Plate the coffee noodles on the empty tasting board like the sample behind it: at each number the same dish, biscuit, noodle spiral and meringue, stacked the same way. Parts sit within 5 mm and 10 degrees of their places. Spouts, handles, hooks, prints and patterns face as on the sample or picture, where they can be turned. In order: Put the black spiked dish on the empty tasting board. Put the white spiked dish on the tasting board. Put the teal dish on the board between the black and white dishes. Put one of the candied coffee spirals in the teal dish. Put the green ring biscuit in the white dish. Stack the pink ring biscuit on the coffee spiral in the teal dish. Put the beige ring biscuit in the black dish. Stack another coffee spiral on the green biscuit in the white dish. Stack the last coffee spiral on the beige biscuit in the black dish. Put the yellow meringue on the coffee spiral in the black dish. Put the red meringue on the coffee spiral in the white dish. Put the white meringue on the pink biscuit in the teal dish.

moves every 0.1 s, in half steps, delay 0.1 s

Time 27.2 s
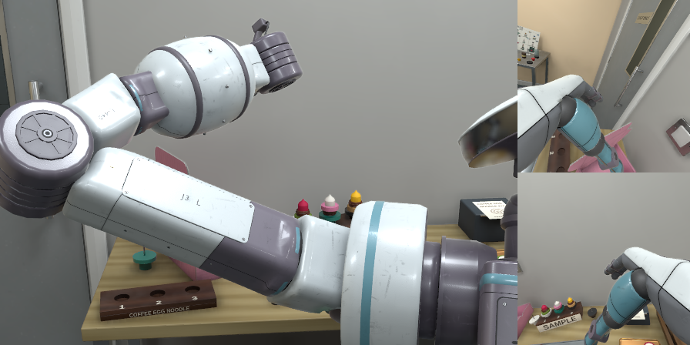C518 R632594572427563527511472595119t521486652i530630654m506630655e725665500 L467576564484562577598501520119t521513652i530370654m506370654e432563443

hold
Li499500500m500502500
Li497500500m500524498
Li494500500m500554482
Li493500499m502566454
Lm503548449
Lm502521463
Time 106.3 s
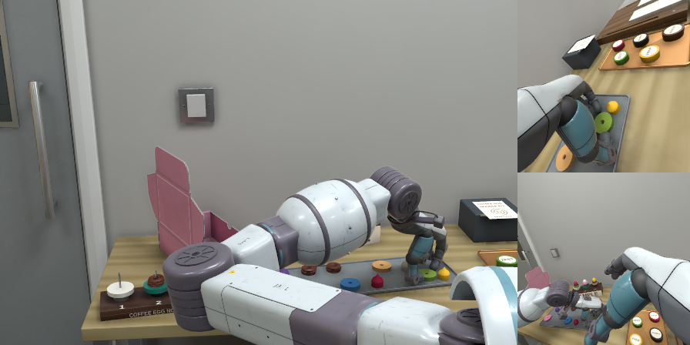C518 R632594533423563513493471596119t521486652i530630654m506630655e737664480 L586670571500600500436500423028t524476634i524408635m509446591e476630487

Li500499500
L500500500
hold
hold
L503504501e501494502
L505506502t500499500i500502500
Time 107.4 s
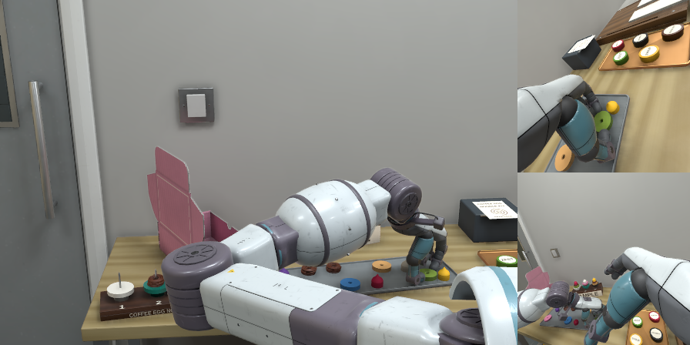C518 R632594533423563513493471596119t521486652i530630654m506630655e737664480 L587670571500600501436501423021t524471633i525412635m509446593e475629487

Lm500500497
Lm500500496
Lt500499500i500501501
Lm500500498
Lm500500498
L499504498
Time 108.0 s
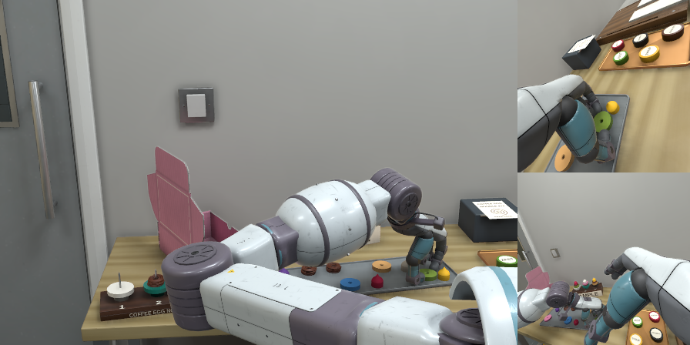C518 R632594533423563513493471596119t521486652i530630654m506630655e737664480 L587670571500600501436501423022t524472633i525413635m509446589e475629487

L499496498t501499500
L499482498i500502500
L499464498t500498499
L497450499
L494430496
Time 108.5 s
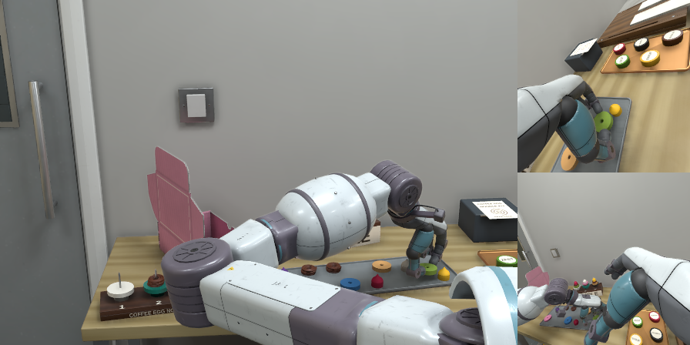C518 R632594533423563513493471596119t521486652i530630654m506630655e737664480 L587665570500600501436501423021t524471633i525413635m509446587e475628487

L488414492t500499500e499460503
L479406485498498501500e489454494
L467404476
L455412468500498500500
L444422460500496500500
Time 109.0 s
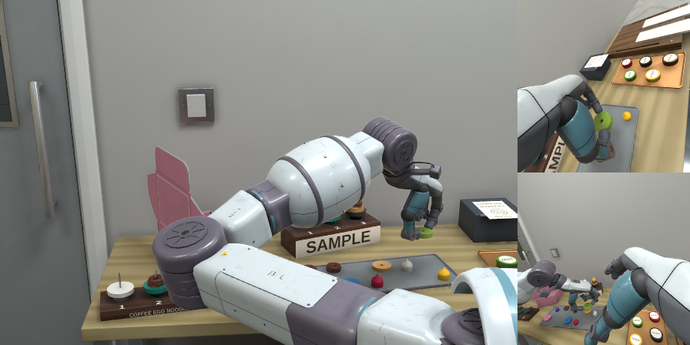C518 R632594533423563513493471596119t521486652i530630654m506630655e737665481 L582643567500600500436500423020t524471633i525413635m509446587e473619485

L431436454
L424450448498496501500e451478435
L420464443498496501500e447482424
L417476440498496501500e446492416
L414488439498496501500e448498409
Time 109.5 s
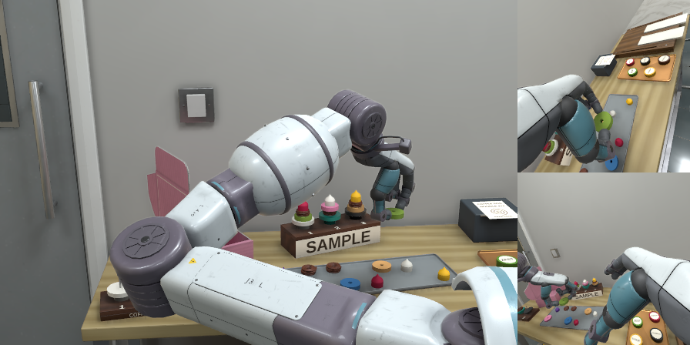C518 R632594533423563513493471596119t521486652i530630654m506630655e737664480 L564627554500600501439501421020t524471633i525414635m509446587e461613470

L410494440498496501500e452494403
L409500443498496501500
L408500445498496501500
L406502451498494501500
L404502456
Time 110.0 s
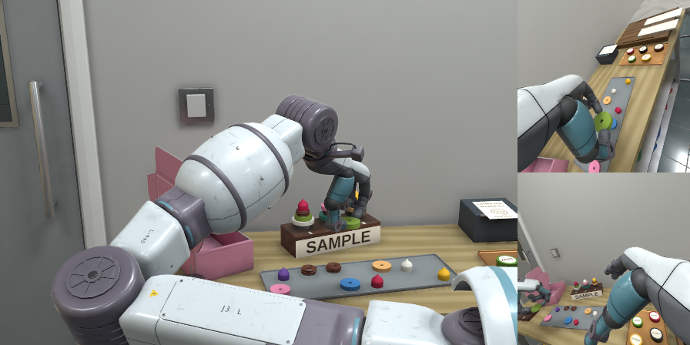C518 R632594533423563513493471596119t521486652i530630654m506630655e737664480 L537625536500600501443501418020t524471633i525414635m509446587e448612442

L402500463498496501500
L400500470498494501500
L397500478498494501500
L395500483500496500500
L396500491500496500500e495502442
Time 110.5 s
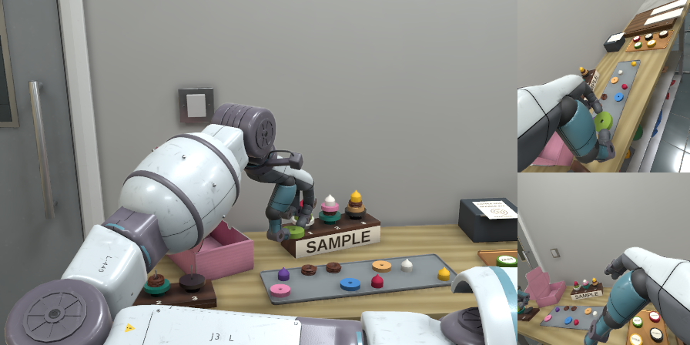C518 R632594533423563513493471596119t521486652i530630654m506630655e737664480 L509625527500600500447500415020t524471633i525414635m509446587e442611416

L396500497498494501500
L395500506498494501500
L395500512
L396500519501496502500
L397500522501494502500
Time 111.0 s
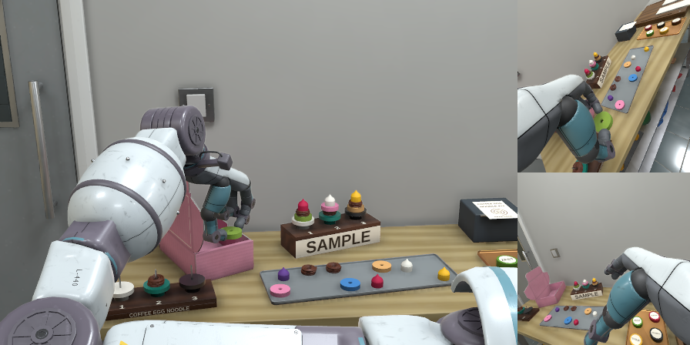C518 R632594533423563513493471596119t521486652i530630654m506630655e737664480 L481625528500600500450500413020t524471633i525414635m509446587e442611405

L399502526501494502500
L400504530501494502500
L399508533
L401512532499496503500
L403522531499496503500
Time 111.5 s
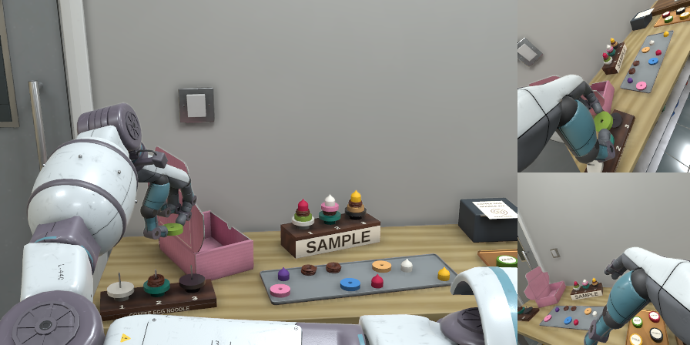C518 R632594533423563513493471596119t521486652i530630654m506630655e737664480 L453626535501600500454500411020t524471633i525414635m509446587e442610408

L405532532501494502500
L413546529
L422560526501496502500
L445568519
L468570512
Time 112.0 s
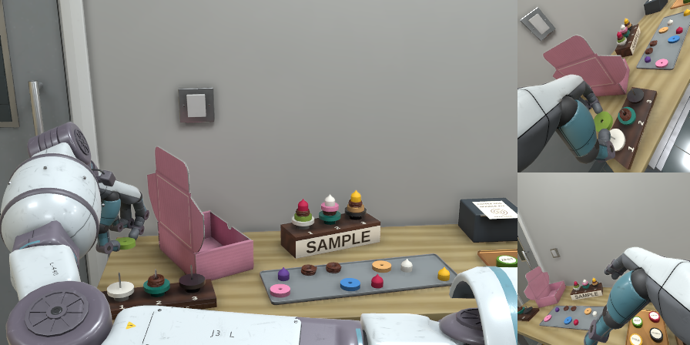C518 R632594533423563513493471596119t521486652i530630654m506630655e737664480 L429638543501600500457500410020t524471633i525414635m509446587e442611416

L485556506
L494538502
L500520500
hold
hold
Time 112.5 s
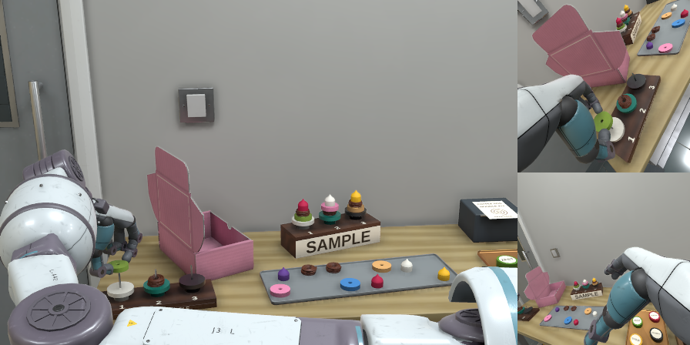C518 R632594533423563513493471596119t521486652i530630654m506630655e737664480 L426649544500600500457500409020t524471633i525414635m509446587e442612416

hold
hold
L501506502
L501514502
L503520501
L502524499
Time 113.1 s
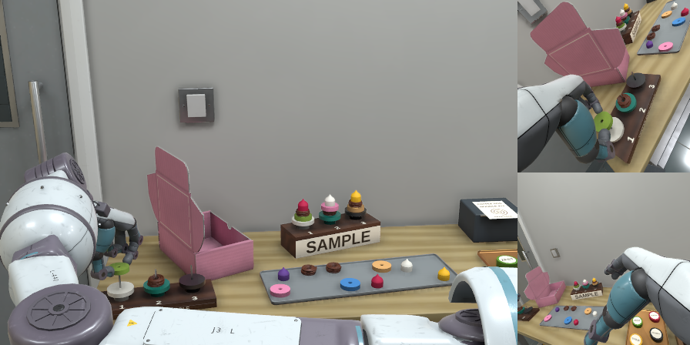C518 R632594533423563513493471596119t521486652i530630654m506630655e737664480 L426651544500600500457500409020t524471633i525414635m509446587e442612416

L499530498500498500500
Re500498500 L497532499e499508496
L500528500
L501522502
L500514500
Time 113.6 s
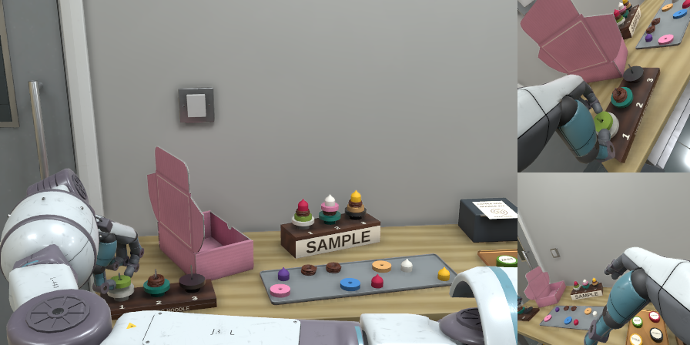C518 R632594533423563513493471596119t521486652i530630654m506630655e737664480 L426659544500600500458500409020t524471633i525414635m509446587e442613415

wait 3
Lt500499500i500501500
Lt500501500i500499500
hold
Lt500502500i500498500
Lt500502500i500498500
Lt500505501i499495500
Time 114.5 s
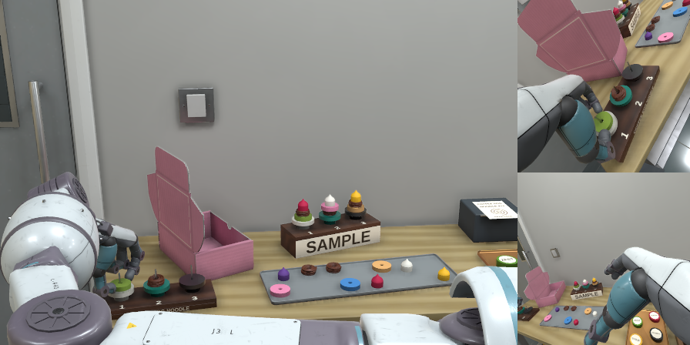C518 R632594533423563513493471596119t521486652i530630654m506630655e737664480 L426660544500600500458500409022t524472633i525412635m509446587e442613414

Lt500504500m500500503
Lm500500504
Lm500500504
L500494500t500502502i500499502
L500480500m500500502
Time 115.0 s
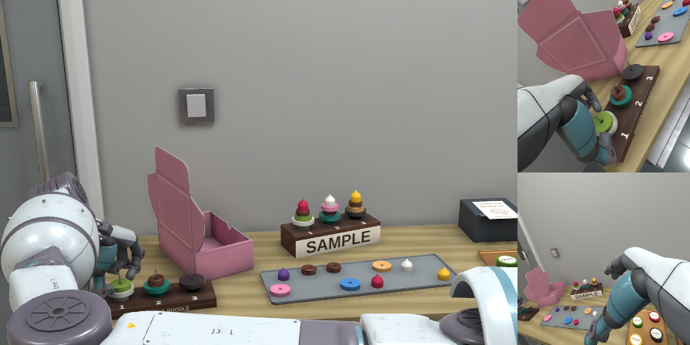C518 R632594533423563513493471596119t521486652i530630654m506630655e737664480 L426660544500600500458500409029t524476633i524407636m509446591e442613414

L508462493500502500500t500501502
L523446482500504500500
L545446466500508500500t499501503i499498503
L568458448500512500500
L581474439500514500500
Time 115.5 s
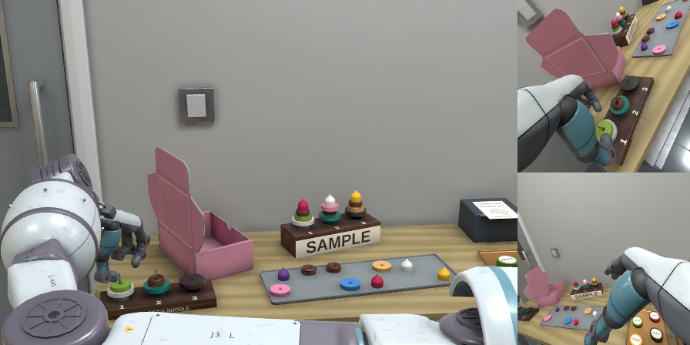C518 R632594533423563513493471596119t521486652i530630654m506630655e737664480 L430651541500600500456500410031t524478636i524406638m509446593e442612411

L585486437499514498500
L587494436499514498500e502500439
L590500439499516498500e504502443
L595500451499516496500
L600502466497518497500
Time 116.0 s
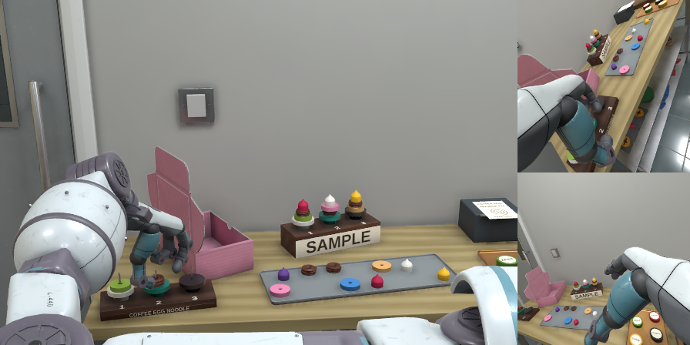C518 R632594533423563513492471596119t521486652i530630654m506630655e737664480 L454645524499600501444500417033t523479638i523404640m509446593e442610393

L604502492497520499500
L602502521499520498500
L595502547499518498500
L583502566499516498500
L575504578499516498500
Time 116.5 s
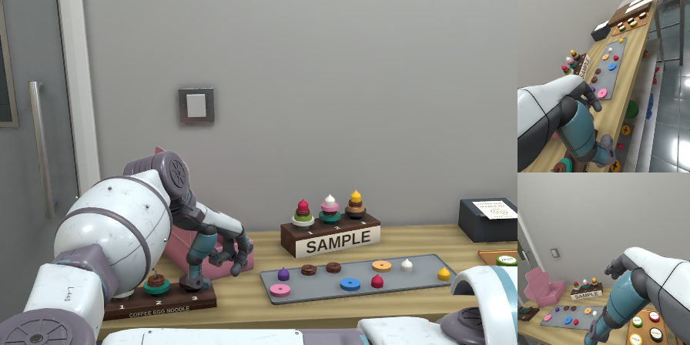C518 R632594533423563513493471596119t521486652i530630654m506630655e737664480 L479645522499600501432500427033t523479638i523404640m509446593e442610399

L568506583499516498500
L567512584500514500500
L564520583500514500500
L558534572502512499500
L546548557502508499500
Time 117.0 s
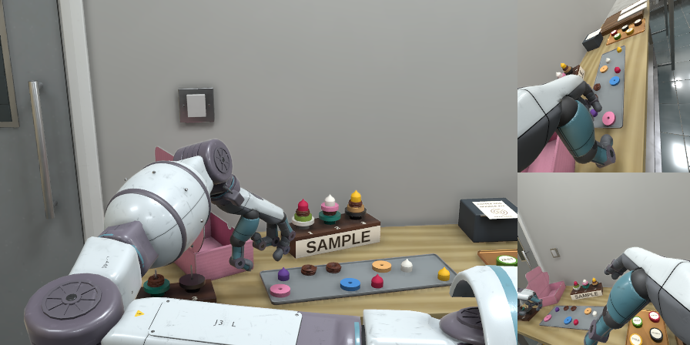C518 R632594533424563513493471596119t521486652i530630654m506630655e737664480 L500648546499600499421499439033t523479638i523404640m509446593e444614429

L527550537502506499500
L513542517
L503526503
L500510500
hold
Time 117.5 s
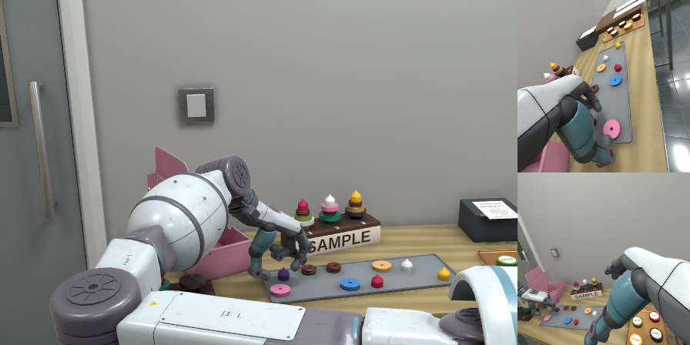C518 R632594533423563513493471596119t521486652i530630654m506630655e737664480 L507659555500600500418500442033t523479638i523404640m509446593e447618439

hold
hold
L499514498t501497495i501503495
L499526498t500498500i500502500m500500499
L499534498t500499499i500501500m500500497
L500534500t501499497i501501497m499500500
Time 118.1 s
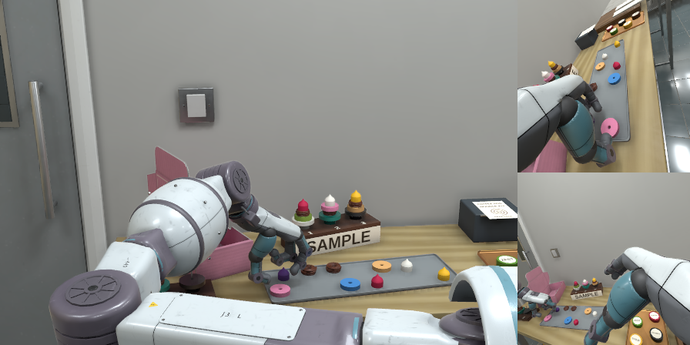C518 R632594533423563513493471596119t521486652i530630654m506630655e737664480 L507662555500600500418500442030t524477636i524407638m509446593e447618438

L500530500t501500500i501502498m500500499
L503520501i500501499m500500499
L509510507t500501501i500499500m500500501e502494512
L520506512t500499500i500501499m501500500
L526508518m500500499
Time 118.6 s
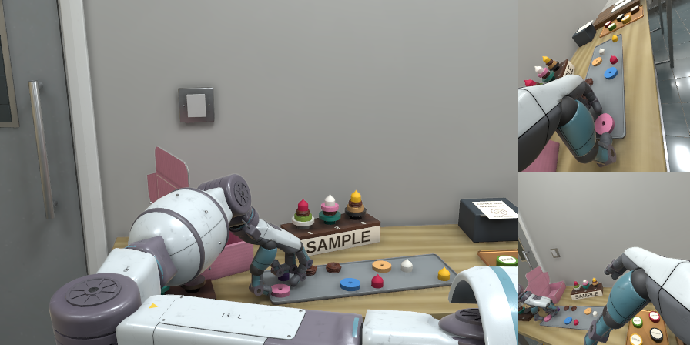C518 R632594533423563513492471596119t521486652i530630654m506630655e737664480 L508668555500600500418500442030t524477636i524408637m508446591e447618438

L527506520m500500497
L524504519m500500497
L520502514
L508500505t500501500i500499500m500500504
L497500499t500500499i500500499m500500502
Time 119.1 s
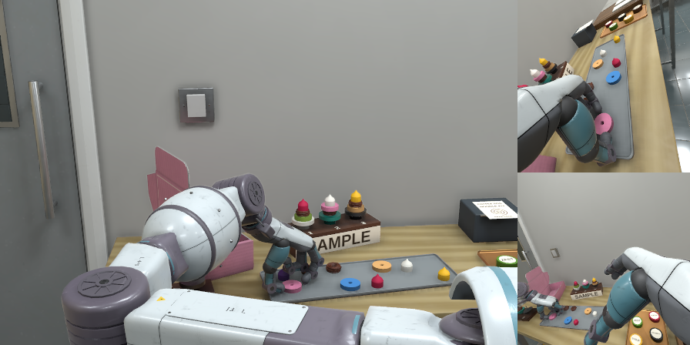C518 R632594533423563513493471596119t521486652i530630654m506630655e737664480 L514669560500600500418500442028t524476636i524409636m509446589e449619444

L492500497m499500500
Lm500500497
L500500500t500500499i500499500m500500502
Lt500500499
Lt500500499
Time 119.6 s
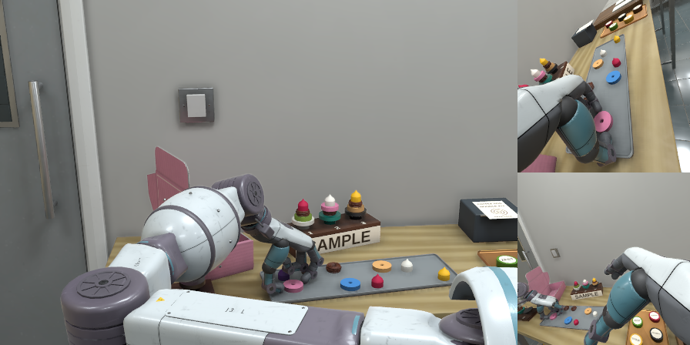C518 R632594533423563513493471596119t521486652i530630654m506630655e737664480 L514669560500600500418500442028t524476634i525408635m508446590e448619444

L502504499
L503506501t500499500i500502500
L503506501t500496500i500505500
L500506500
L500508500t500495499i500505500
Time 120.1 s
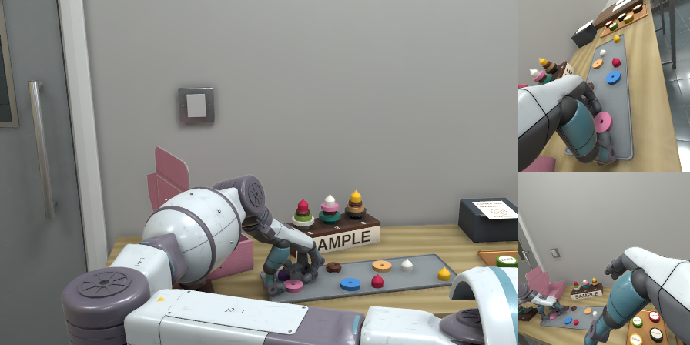C518 R632594533423563513493471596119t521486652i530630654m506630655e737664480 L514670560500600500418500442026t524474634i525410635m509446592e449620444

Lt500496500i500505501
Lt500501500i500501501
Lt500501500m500500499
Lm500500497
L497508499t500498499i500501500
Lm500500497
